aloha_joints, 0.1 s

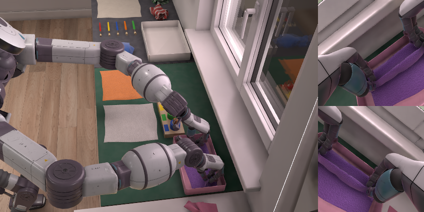R joints 129 44 -103 72 83 -46 21, 977 -307 46, 0 0 -100, 98 21 0, 0, tips 22 51 152, 29 70 154, 6 69 153. L joints 118 9 -84 67 49 -73 62, 955 -119 46, -1 0 -100, -100 0 1, 0, tips 22 -50 152, 30 -70 154, 6 -67 154. Torso joints 284. Base. Camera 675 -1175 1287, 7 72 -69, 100 -6 4
[2.066, 0.162, -1.462, 1.170, 0.864, -1.267, 1.077, 0.00, 0.022, -0.050, 0.152, 0.030, -0.070, 0.154, 0.006, -0.067, 0.154, 2.258, 0.773, -1.795, 1.261, 1.455, -0.795, 0.362, 0.00, 0.022, 0.051, 0.152, 0.029, 0.070, 0.154, 0.006, 0.069, 0.153, 0.284, 0.000, 0.000, 0.000]

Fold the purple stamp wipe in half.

[2.060, 0.153, -1.456, 1.139, 0.879, -1.260, 1.054, 0.00, 0.022, -0.059, 0.149, 0.030, -0.063, 0.152, 0.006, -0.065, 0.153, 2.250, 0.754, -1.791, 1.228, 1.474, -0.808, 0.339, 0.00, 0.023, 0.059, 0.150, 0.029, 0.063, 0.152, 0.006, 0.068, 0.152, 0.284, 0.000, 0.000, 0.000]
